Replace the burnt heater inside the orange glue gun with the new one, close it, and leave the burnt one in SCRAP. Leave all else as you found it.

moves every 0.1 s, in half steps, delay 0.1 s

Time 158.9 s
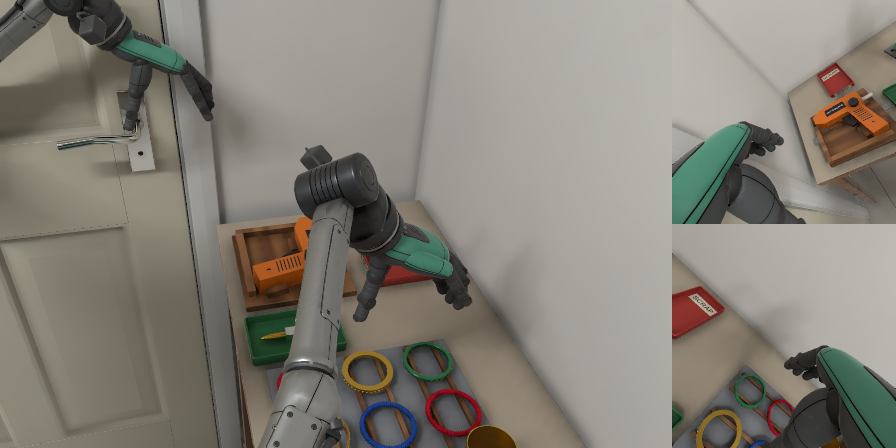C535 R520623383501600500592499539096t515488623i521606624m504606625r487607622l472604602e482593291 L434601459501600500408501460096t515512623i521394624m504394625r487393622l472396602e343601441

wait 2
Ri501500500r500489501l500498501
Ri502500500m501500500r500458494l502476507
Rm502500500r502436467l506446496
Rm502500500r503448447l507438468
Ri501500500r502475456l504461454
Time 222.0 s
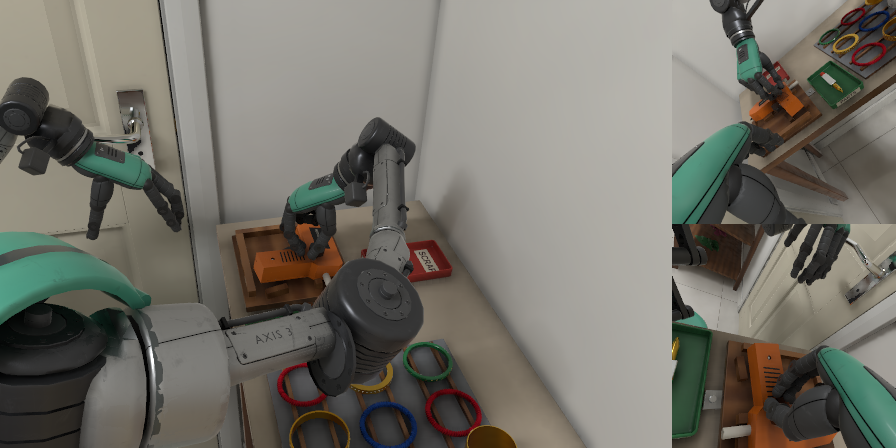C535 R490645437500600501404500527007t526539622i523559625m506563625r490540565l479539559e505602352 L425631427500600500403500474096t515512623i521394624m504394625r487393622l472396602e342640412

Rt478479502i501509502
Rt476479501i501510503
R510508506t475479500i502511503
Rt473478500i502513503
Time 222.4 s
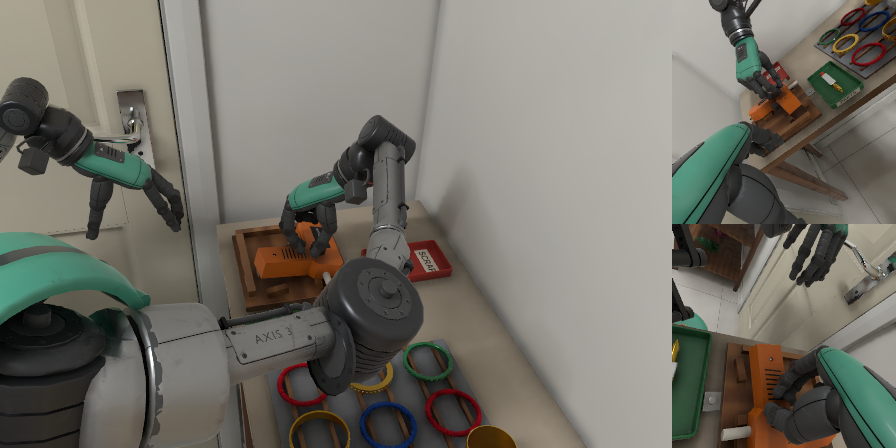C535 R489644437500600500404500527011t523535623i523559624m506563625r490540566l479539559e505602353 L425630427500600500403500474096t515512623i521394624m504394625r487393622l472396602e342640412

Rt472478499i503514503
Rt471478499i503514503
Rt474487497i502511502
Rt508508501i499496500
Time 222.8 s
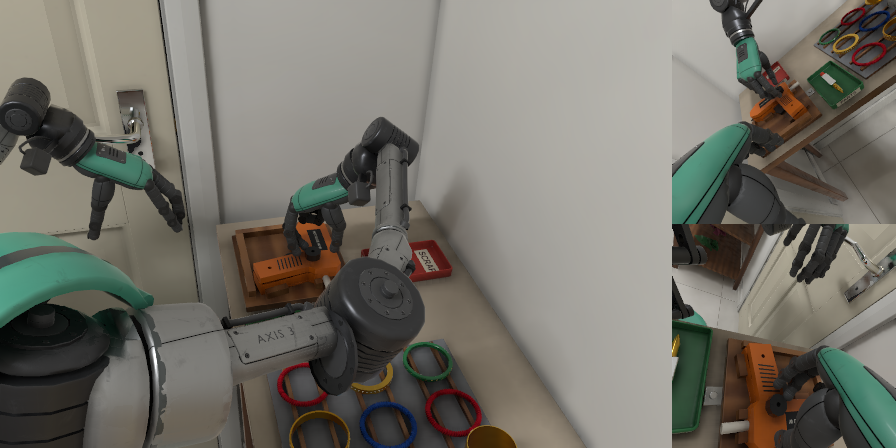C535 R491645438500600500404500527039t497514623i525572627m506564626r490540566l479539559e505602353 L426631428500600500403500474096t515512623i521394624m504394625r487393622l472396602e342640412

Rt518515502i498492499
Rt519515502
Rt510509500i499496499
Ri500498499
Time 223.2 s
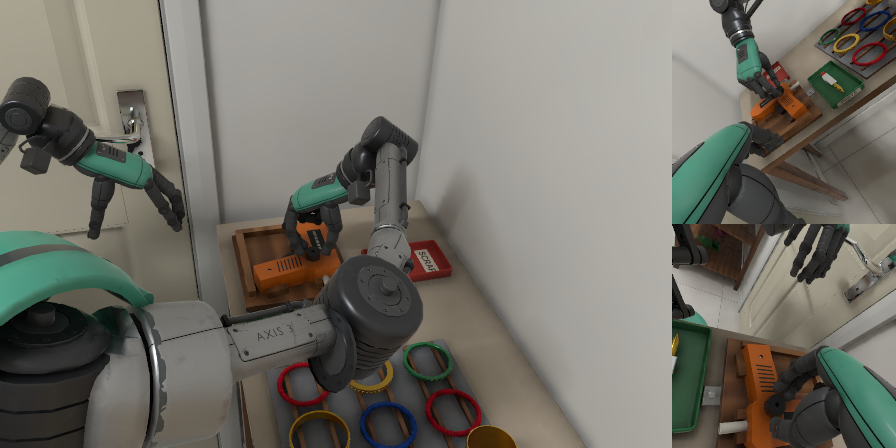C535 R491645438500600500404500526022t513528625i523565626m506564625r490540566l479539559e504602353 L425631428500600500403500474096t515512623i521394624m504394625r487393622l472396602e342640412

hold
Rt502502500
Rt502498500i500503500m500504500
Rt502491500i500510500m500510500
Rt502490499
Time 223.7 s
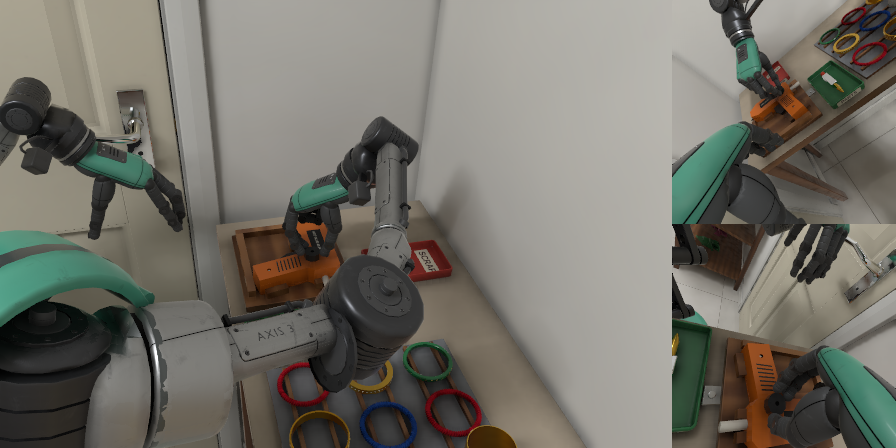C535 R491645438500600500404500526023t515527625i524566626m506566625r490540566l479539559e504602353 L425631428500600500403500474096t515512623i521394624m504394625r487393622l472396602e342640412

Rt500493500i500506500
Rt499498500i500501500
hold
R499500498500506500500
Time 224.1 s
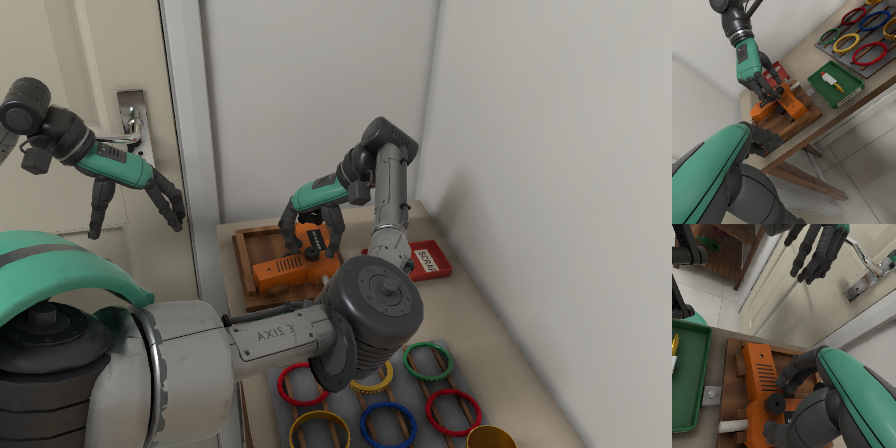C535 R491645438500600500404500526039t515519625i524574626m506574626r490540566l479539559e504602353 L425631428500600500403500474096t515512623i521394624m504394625r487393622l472396602e342640412

R501502497500526500500t500501500
R501506497499554498500e530508446
R501508497499586498500
R500506496499604498500
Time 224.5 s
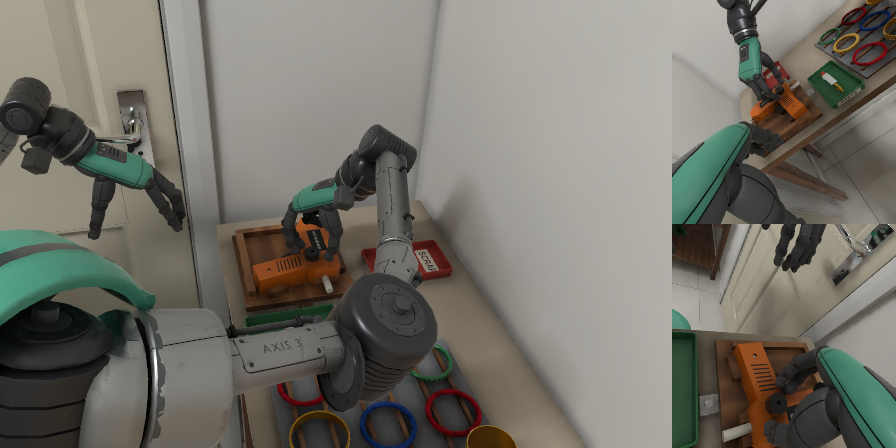C535 R491646438501600500413501550038t515520625i524573626m506574626r490540566l479539559e507603348 L425631428500600500403500474096t515512623i521394624m504394625r487393622l472396602e342640412

R498506496499610498500
R497506499499610498500
R496504502500608500500
R497502499502608499500e500514487
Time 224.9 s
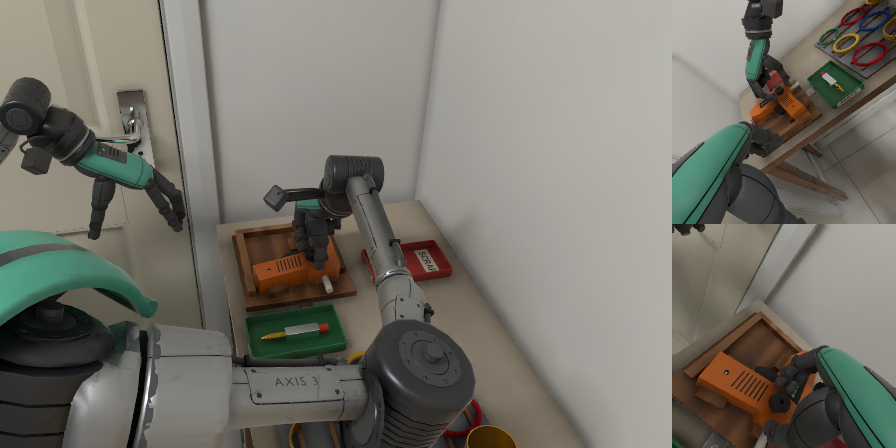C535 R491647437501600499471501596038t515520625i524573626m506574626r490540566l479539559e513604334 L425631428500600500403500474096t515512623i521394624m504394625r487393622l472396602e342640412

R498500501501610497500
R498500501501616497500
R501498502498618496500
R501498502498620496500
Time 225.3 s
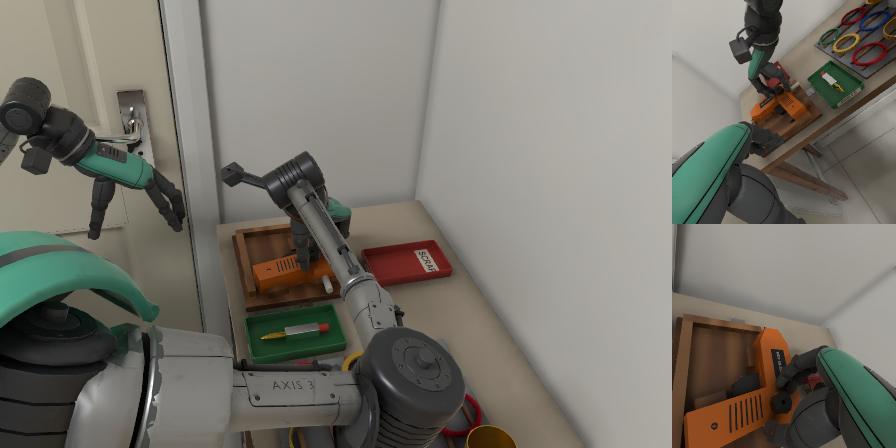C535 R490647437499600501546500589038t515520625i524573626m506574625r490540566l479539559e512608334 L425631428500600500403500474096t515512623i521394624m504394625r487393622l472396602e342640412

R499498503498620496500e445514588
R498498501498618496500
R498496501498600496500
R497500499496576497500
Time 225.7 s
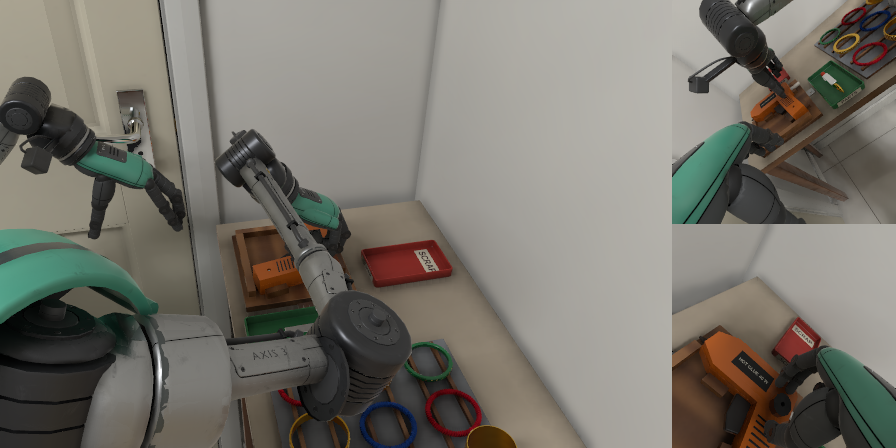C535 R490647438500600501598500521038t515520625i524573626m506574625r490540566l479539559e499612354 L425631428500600500403500474096t515512623i521394624m504394625r487393622l472396602e342640412

R499500498497546499500
R499500498
hold
hold
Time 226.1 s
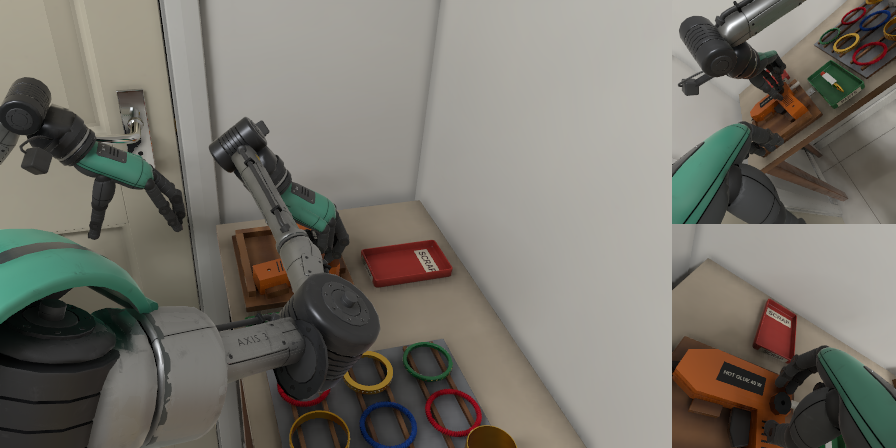C535 R490647438500600501600500501038t515520625i524573626m506574625r490540566l479539559e495612358 L425631428500600500403500474096t515512623i521394624m504394625r487393622l472396602e342640412

hold
R500500500t500502500i500499500m500499500
R502502499t500511498i499495499m500495499r500500499l500500499
Rt500503500i500497500m500498500r500500501l500499500
Rt500504500i500495500m500495500r500500501l500500501
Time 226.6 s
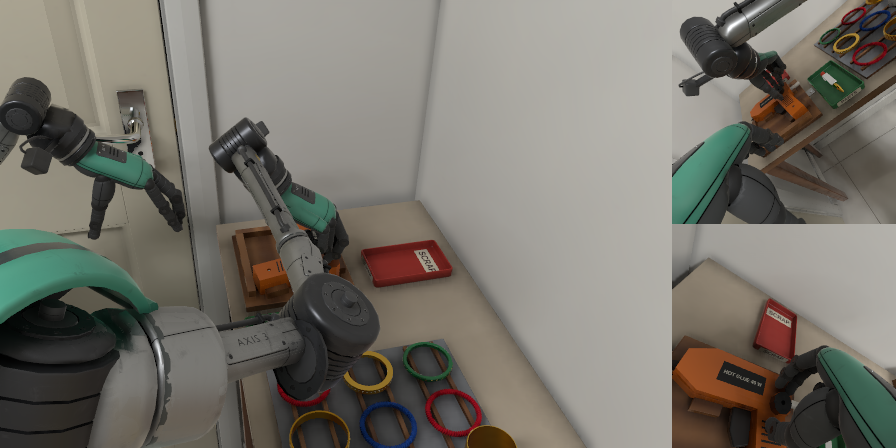C535 R490647438500600500600500501030t515526624i523571625m506571625r490540565l479539559e495612358 L425631428500600500403500474096t515512623i521394624m504394625r487393622l472396602e342640412

Rt500502500i500496500m500496500r500500501l500500501
Ri500495500m500495500
Rt500503499i500498499m500498499
Rt502524492i499488497m500489496r500500498l501500498
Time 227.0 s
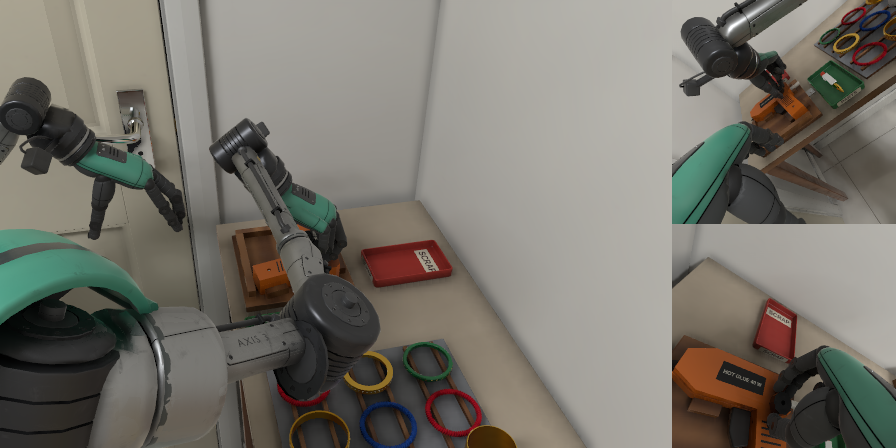C535 R490647438500600500600500502023t515528624i523566625m506566625r490540567l478539560e495612358 L425631428500600500403500474096t515512623i521394624m504394625r487393622l472396602e342640412

Rt505540481i497480493m499481491r500500497l501500497
R500498500500496500500t506542477i497478491m499480490
R500498500500478500500t505539480i497479492m499481491r500500497l501500497
R502498499500456500500t504534484i498481493m501484493r500500497e534492468
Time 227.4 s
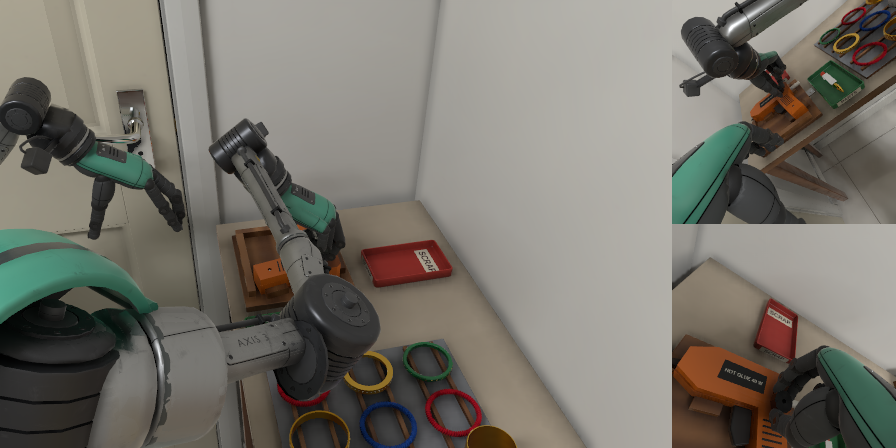C535 R490647438500600500600500507015t516533623i524563625m504563624r490540563l479539557e496612357 L425631428500600500403500474096t515512623i521394624m504394625r487393622l472396602e342640412

R504500498501426502500t503528488i498485495m502487495l501500498
R504500498499402503500t501522492i498489497m502491497r500500497l500500498
R502500499499388503500t496516495i498493498m501496499l500500498e562484415
R500502500501386502500t490511497i498494498m501500500r500501497l500500498
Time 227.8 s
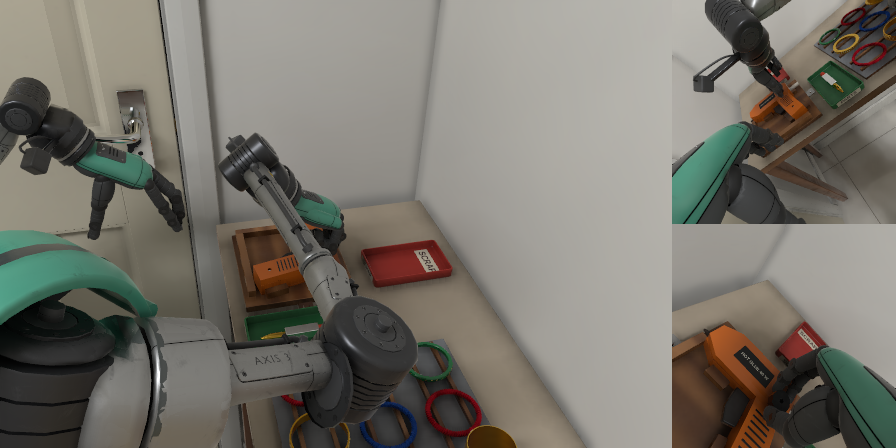C535 R491647437500600499578500563015t526533623i524565625m506560624r490540560l479539554e506610344 L425631427500600500403500474096t515512623i521394624m504394625r487393622l472396602e342640412

R498502501502384504500t486506498i499495499m501503501r500501497l500501498
R501500497500388504500t487502499i499498499
R507500497501408502500t489499500r500501498l500501499e522478458
R510498498504434503500i500502500m500496498r500502499l500501500
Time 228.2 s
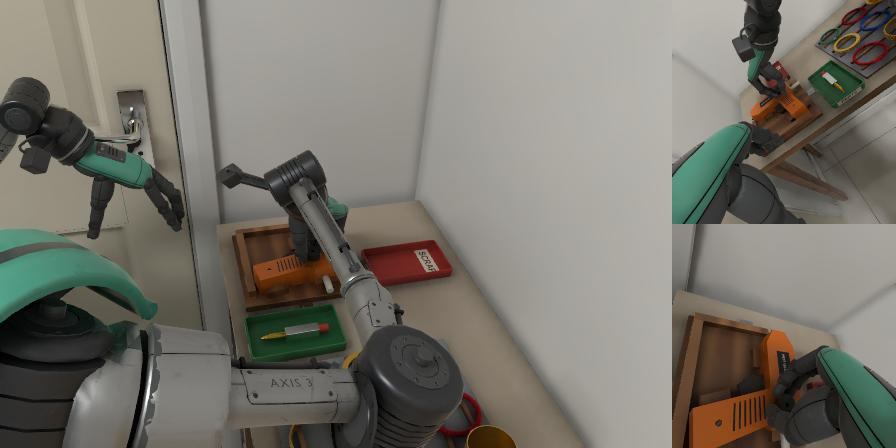C535 R489647438500600499521501598015t520533623i523561624m506566625r490541557l479540552e512608335 L425631428500600500403500474096t515512623i521394624m504394625r487393622l472396602e342640412

R508498498503464501500t491505499i500498500m500494498l500501500
R506500499501486502500t492511496i500496499m500493497
Rt497514495i499494498m500492497l500501499
Rt497512496m500493497
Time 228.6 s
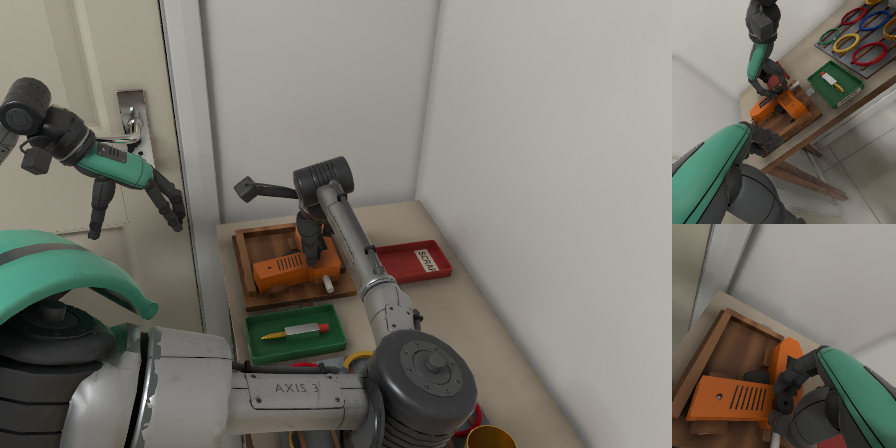C535 R490647437500600500499500600018t515531624i524563625m507565625r490543557l478541552e514605331 L425631428500600500403500474096t515512623i521394624m504394625r487393622l472396602e342640412

R504500500500500500500t497511497i499496499r499500499
Rt498513496i499495499
Rt498514495m499492497
R504500500t499507498i500497499m500496499
Rt499500500i500500499m501500500r501500500
Rt500499500i500501500m500501500
Rt499498500i500502500m500502500
Rt499498500i500502500m500502500
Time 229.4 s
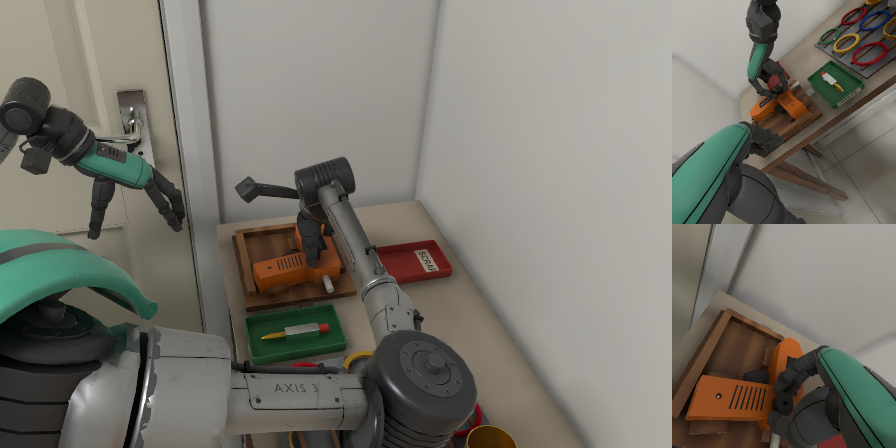C535 R490647437500600501498499600020t516529624i523563624m507566625r490543556l478542551e514605331 L425631428500600500403500474096t515512623i521394624m504394625r487393622l472396602e342640412

Rt499498500i500503500m500503500
Rt499498500
hold
Rt500498500r500499503l500499501
Rt500498500i500502500l501498505
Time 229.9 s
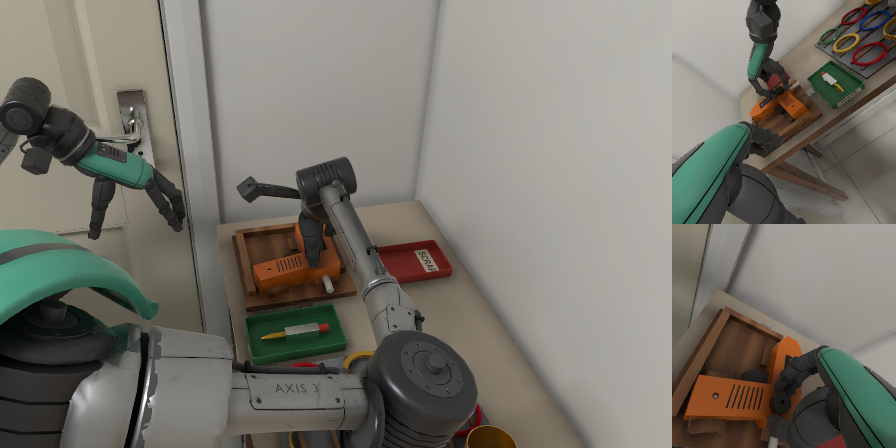C535 R491647437500600500499500600027t515526624i523567625m507569625r491543556l478542551e514605331 L425631428500600500403500474096t515512623i521394624m504394625r487393622l472396602e342640412

Rt500504500i500498501m499495500r499498509l501497508
hold
hold
Rt500503499i500499499r500500502
